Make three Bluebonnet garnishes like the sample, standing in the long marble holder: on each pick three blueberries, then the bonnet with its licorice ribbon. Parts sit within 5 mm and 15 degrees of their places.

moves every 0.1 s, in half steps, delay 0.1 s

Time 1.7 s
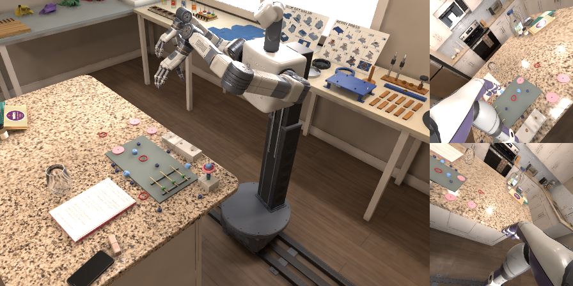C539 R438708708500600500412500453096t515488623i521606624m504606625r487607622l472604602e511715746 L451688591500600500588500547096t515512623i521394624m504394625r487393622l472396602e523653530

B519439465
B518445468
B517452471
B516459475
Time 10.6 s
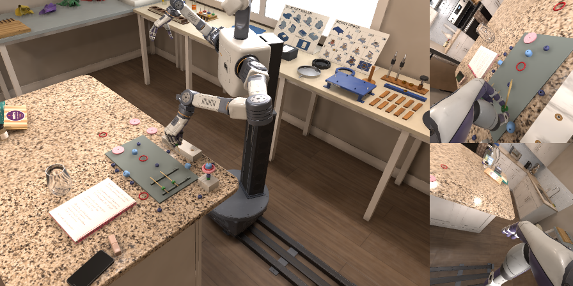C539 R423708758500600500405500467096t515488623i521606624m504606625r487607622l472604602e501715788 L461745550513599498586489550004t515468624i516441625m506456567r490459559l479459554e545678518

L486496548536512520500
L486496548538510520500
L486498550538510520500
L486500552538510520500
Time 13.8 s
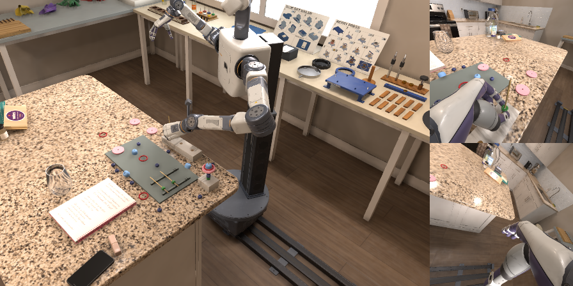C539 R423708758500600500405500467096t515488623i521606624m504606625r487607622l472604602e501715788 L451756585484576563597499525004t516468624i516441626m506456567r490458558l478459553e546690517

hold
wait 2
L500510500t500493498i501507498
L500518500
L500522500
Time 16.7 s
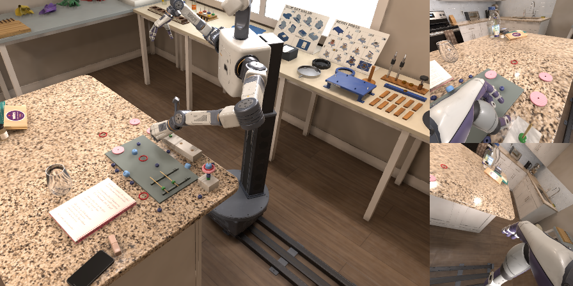C539 R423708758500600500405500467096t515488623i521606624m504606625r487607622l472604602e501715788 L436754576488586550597500525016t515475624i515432626m507456574r490460566l479461559e532682519

L402524491464500492500
L422532498472500494500e404494543
L448532504482498498500
L474526506490498500500
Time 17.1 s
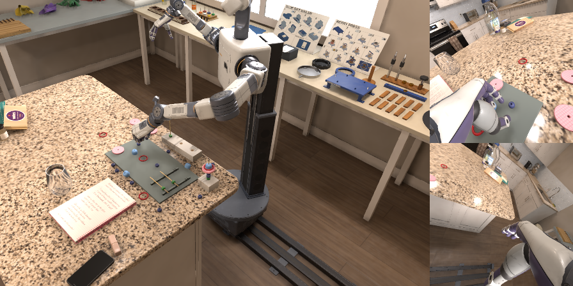C539 R423708758500600500405500467096t515488623i521606624m504606625r487607622l472604602e501715788 L417758573493595529597499524016t515475624i515432626m507456574r490460566l479461559e510679526

hold
L500502502
hold
hold
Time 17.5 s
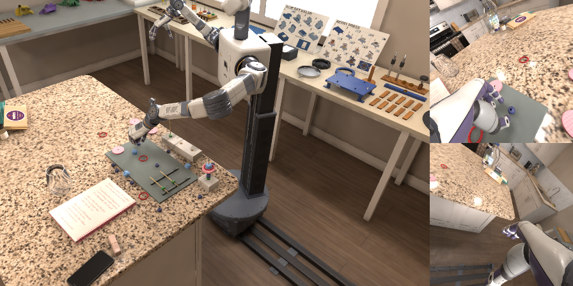C539 R423708758500600500405500467096t515488623i521606624m504606625r487607622l472604602e501715788 L414761573493597525597500525016t515475624i515432626m507456574r490460566l479461559e505680529

L498514508
L496528514
L498534516
L498526510t500495500i500506500
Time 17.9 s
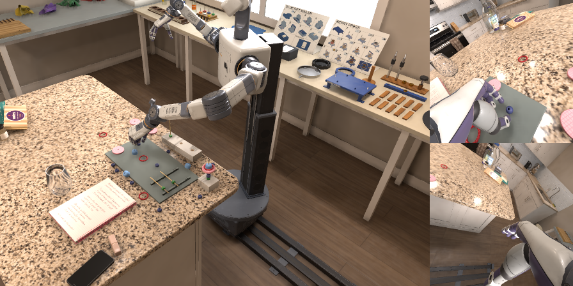C539 R423708758500600500405500467096t515488623i521606624m504606625r487607622l472604602e501715788 L413763575493597525597500525016t515475624i515432626m507456574r490460566l479461559e504682529

L500518506
Lt500495500i500506500
Lt500496500i501507500
L500502500t500496500i501506500
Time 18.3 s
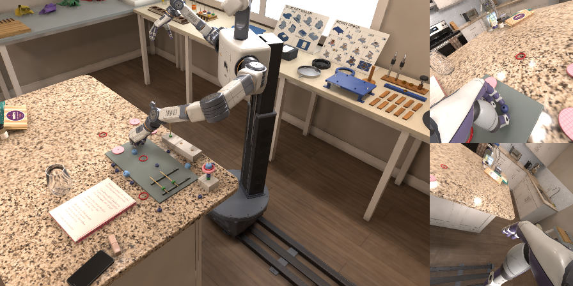C539 R423708758500600500405500467096t515488623i521606624m504606625r487607622l472604602e501715788 L413767576493597525597500525009t515471624i515437626m507456574r490460566l479461559e503684530

Lt500501500i500503499
Lt501496499i501506498m500500499
Lt501494498i501506498m500500497r500500497l500500498
L500492500i501506498
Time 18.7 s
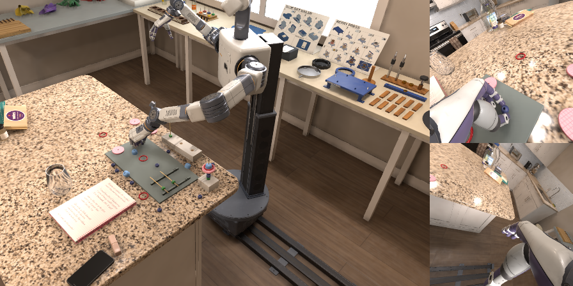C539 R423708758500600500405500467096t515488623i521606624m504606625r487607622l472604602e501715788 L413767576493597525597500525006t515470624i516441626m507456574r490460566l479461559e503684530

L500472500m500500497r500500497l500500497
L506446502t501493499m500500497r499500497
L518422504m500500497l501499498
L536412508e540446482
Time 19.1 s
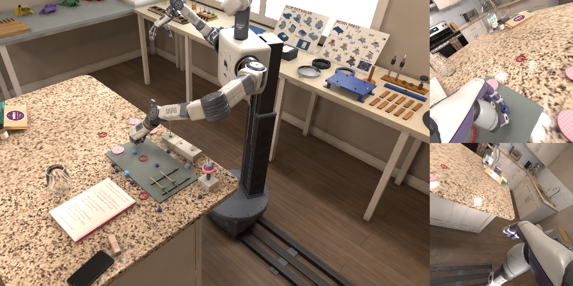C539 R423708758500600500405500467096t515488623i521606624m504606625r487607622l472604602e501715788 L413762576493597525597500525006t515470624i516441625m507456570r490460562l479461556e504682529

L554410512t501494499m500500498r500499498l500499498e550444480
L568418516e558454478
L578424518
L586432521
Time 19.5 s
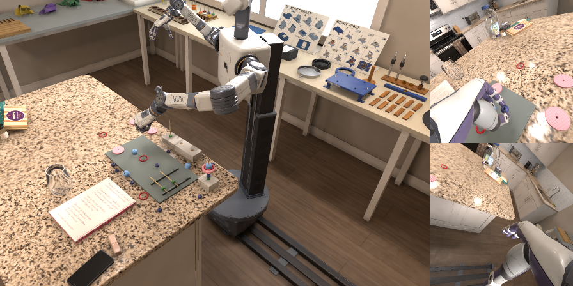C539 R423708758500600500405500467096t515488623i521606624m504606625r487607622l472604602e501715788 L422746579493597525597501526006t515470625i516441625m507456567r490459559l478459554e513672526

L592442523
L590454521
L584464519
L568478516e548496490
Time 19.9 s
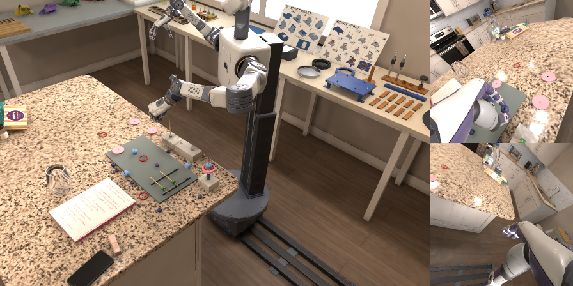C539 R423708758500600500405500467096t515488623i521606624m504606625r487607622l472604602e501715788 L440734583493597525597501526006t515470625i516441625m507456567r490459559l478459554e527669522

L550490512
L530500508
L514502504t501495498i501504499
Lr500500501l501500501
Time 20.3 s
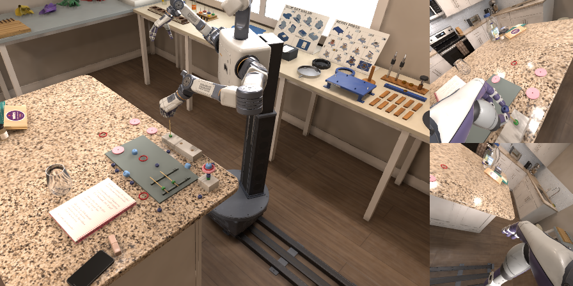C539 R423708758500600500405500467096t515488623i521606624m504606625r487607622l472604602e501715788 L450731585493597525597501525006t515470625i516441625m507456567r490459559l478459554e535669520

Li500504499m500500501
hold
L500502500
L500512498502500498500
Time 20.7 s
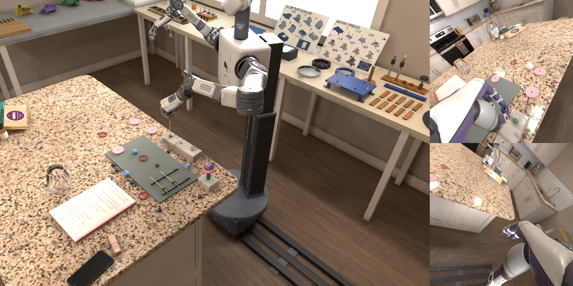C539 R423708758500600500405500467096t515488623i521606624m504606625r487607622l472604602e501715788 L451731585493597525597500525006t515469624i516441626m507456568r490459560l479459554e535669520

L498526496
L498534496502500498500
L500540498
L500550498
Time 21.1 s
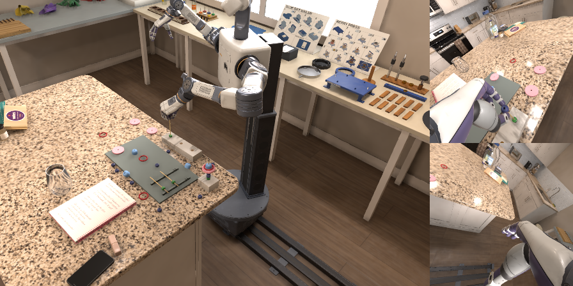C539 R423708758500600500405500467096t515488623i521606624m504606625r487607622l472604602e501715788 L451735585494596526597499525006t515469624i516441626m507456568r490459560l479459555e534671520

L500566500
L500576500e480528500
L500578500e476526502
L500564500e480524502
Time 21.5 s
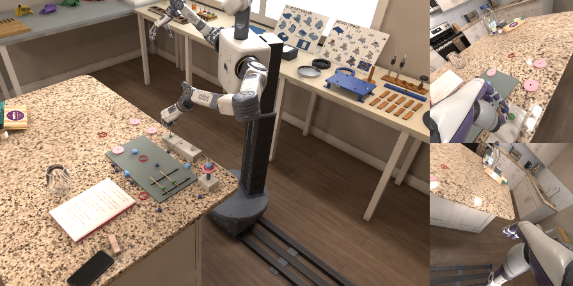C539 R423708758500600500405500467096t515488623i521606624m504606625r487607622l472604602e501715788 L451747585495596526597499525006t515469624i516441626m507456568r490459560l479459555e531676519

L500546500t500497499i500504499e488522500
L500526500t500499500i500501500
L500512500t500501500i500499500
Lt500503500i500497500
